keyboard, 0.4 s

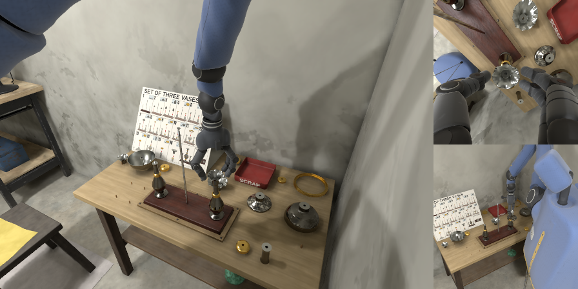R -17 535 652, 1 100 -1, 94 -1 33, 59, tips 0 -42 177, 15 39 178, -15 40 178. Base. Camera 1493, -1 54 84, 100 2 0

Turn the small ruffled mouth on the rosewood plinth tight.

> x9 thumb 0 6 0 index 0 -5 0 middle 0 -3 0
